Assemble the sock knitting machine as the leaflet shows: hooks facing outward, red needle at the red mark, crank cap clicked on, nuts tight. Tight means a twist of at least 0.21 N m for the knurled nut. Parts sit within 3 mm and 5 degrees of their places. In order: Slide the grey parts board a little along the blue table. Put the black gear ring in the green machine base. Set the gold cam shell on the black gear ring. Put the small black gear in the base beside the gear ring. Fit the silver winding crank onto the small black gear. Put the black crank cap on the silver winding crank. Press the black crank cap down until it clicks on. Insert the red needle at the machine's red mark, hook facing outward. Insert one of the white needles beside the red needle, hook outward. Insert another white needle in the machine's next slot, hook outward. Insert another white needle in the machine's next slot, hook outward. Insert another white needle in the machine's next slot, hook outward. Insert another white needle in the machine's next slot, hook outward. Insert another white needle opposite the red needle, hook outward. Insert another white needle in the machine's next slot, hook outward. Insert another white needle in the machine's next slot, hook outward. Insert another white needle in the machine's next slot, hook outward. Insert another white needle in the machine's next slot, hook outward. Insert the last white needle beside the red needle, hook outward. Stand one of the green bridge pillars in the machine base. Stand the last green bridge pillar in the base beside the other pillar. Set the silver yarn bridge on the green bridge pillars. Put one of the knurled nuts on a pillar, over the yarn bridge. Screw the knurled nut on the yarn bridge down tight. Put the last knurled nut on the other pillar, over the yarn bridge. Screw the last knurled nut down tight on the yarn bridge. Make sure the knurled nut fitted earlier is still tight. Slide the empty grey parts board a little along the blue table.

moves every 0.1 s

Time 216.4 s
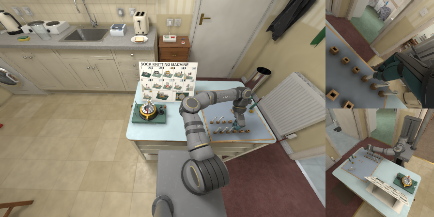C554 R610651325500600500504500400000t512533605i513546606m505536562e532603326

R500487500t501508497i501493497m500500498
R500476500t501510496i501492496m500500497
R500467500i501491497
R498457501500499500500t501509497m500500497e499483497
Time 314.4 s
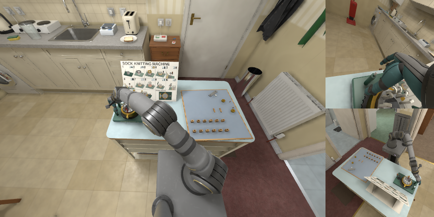C554 R420643357482597485432499573048t513497604i513578603m506536562e499571293

R540470512503501496500t499513487i500489489
R558477517504501495500t500510490i501491495e526473492
R570487521505501494500t500509495i500497499e529474494
R576496522505501494500t500503498i500496499
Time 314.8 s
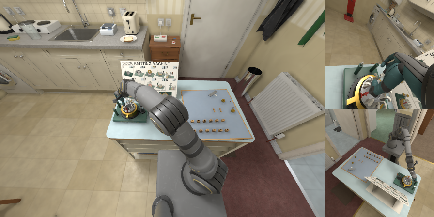C554 R435635362486598489432498574026t513512591i513565592m506536562e506562291

R579503523505502493500t500504499
R579508523505502493500t500502499i500497499
R579510523505501493500t500501500i500499500
R578511522505501493500i500498500
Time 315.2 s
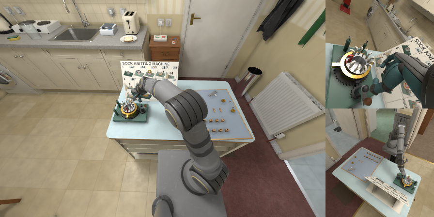C554 R461637369493600496434499575021t513515590i514563591m506536562e516556291

R578512522505501493500t501504499i501495499m500500499
R578512522506501493500t501500500i500499500m500500501
R578512523506502493500t501500500i500502500
R579512523506502493500t500499501e522500509
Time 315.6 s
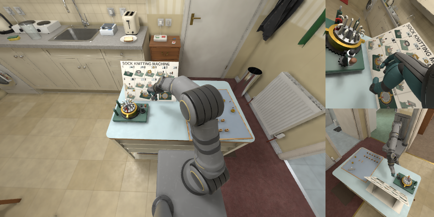C554 R486641377500600502435499576020t514516590i514561591m506536562e525554293

R578512523505502493500
R578512523505501493500i500501501
R578512523505501493500
R579513522505501493500
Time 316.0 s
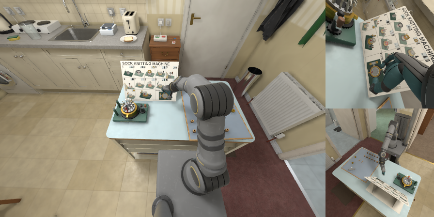C554 R512644385508599508436499577021t514516591i514563592m506536563e533555297

R578513522505502493500
R578513522506502493500
R578512523506502493500
R578512523506502493500e526516518
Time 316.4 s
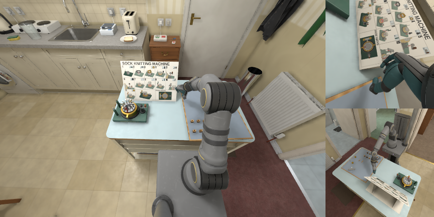C554 R537649392516598514437500578021t514516591i514563592m506536563e542558303

R578512523506502493500e526518519
R578512522506501493500e526521519
R578513522505501493500e529524518
R578513522505501493500e530528518
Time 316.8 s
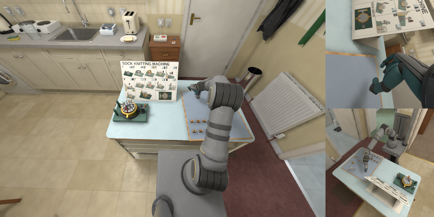C554 R563653399524595519438500579021t514516591i514563592m506536563e550565309

R578513523505502493500
R578512523506502493500
R577513523506502493500
R574517521506501493500
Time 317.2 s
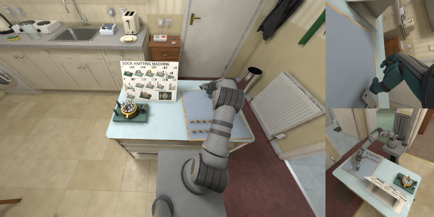C554 R588657407531592524440500580021t514516591i514563592m506536563e560577315

R568521520505501493500
R551526514504501495500
R532527509503501496500
R516520505
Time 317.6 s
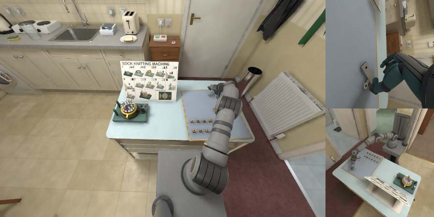C554 R607665412537589527440500580021t514516591i514563592m506536563e569593318

R506511503
hold
hold
hold
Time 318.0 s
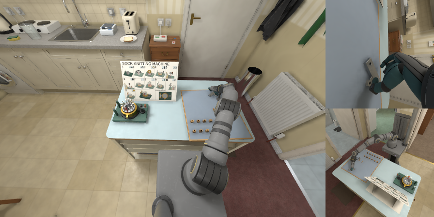C554 R609667413538588528441500580021t514516591i514563592m506536563e570596318

hold
hold
R499500500
hold
hold
R499499500
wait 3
R499505500
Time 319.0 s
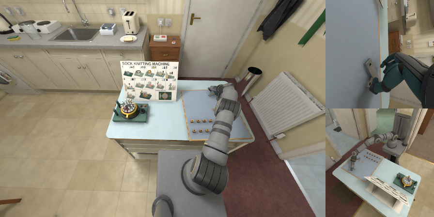C554 R608667413538588528441500580021t514516591i514563592m506536563e570596318

R498510500
R498514500
R499513500
R500509500
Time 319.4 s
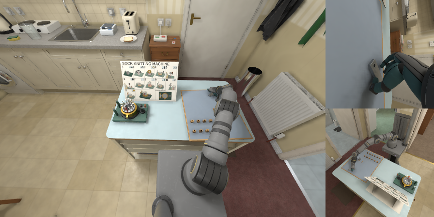C554 R608671413538588528441500580021t514516591i514563592m506536563e570598319

R500505500
hold
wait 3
Rt500503500i500497500
Rt500506500i500495500
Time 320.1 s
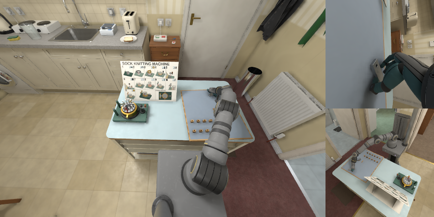C554 R608672413538588528441500580020t514516591i514563592m506536563e570599319

hold
Ri501495500
Ri501495500
Ri501495500
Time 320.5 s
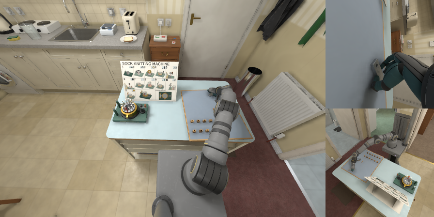C554 R608672413538588528441500580012t513522591i514557591m506536563e570599319

Ri499500500
Rt501503498i501496498m500500499
Rt501508496i501491496m500500497
Rt502512495i503487494
R500498499t501507497i501492497m500500497
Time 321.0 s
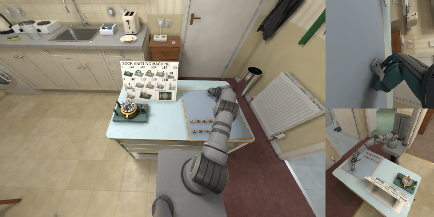C554 R608672413538588528441500580010t514522590i515555591m506536560e570599319

R499489499t501506498i501494498m500500497
R496478498500499500500t500504498i500495498
R484466493500497500500t500503498i501496498m500500497
R468461485500495500500e484446488
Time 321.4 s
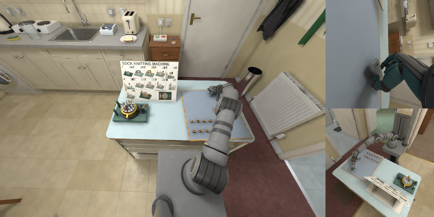C554 R605665412538588529439500579010t515523590i515555591m506536556e569593318

R451463477500493500500i501494498m500500497e479437482
R438469471500491500500t500505498i501493497
R430477467500490501500t500506497i501492496
R426483466499489501500t500508497i502490496m500501499
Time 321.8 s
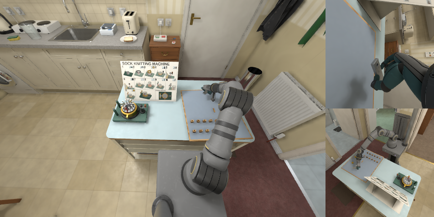C554 R586656403535588533432499573010t515523590i515555591m506536554e563573311

R424487465499489500500t500509496i502489495m500501499
R423489466499489500500t500510495i502488494
R423490467499489500500m500501499
R423490468499489501500t501513495i502486494
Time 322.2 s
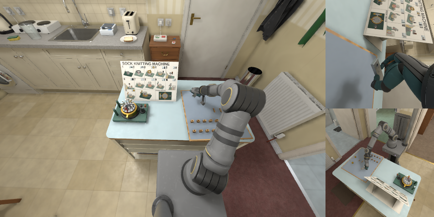C554 R561652393531588536424500565011t514523590i515555591m506538553e558561302

R423490469499489500500e478478478
R423490470499489500500e477481480
R423490472500489500500e477484482
R423490474500489501500e479487484
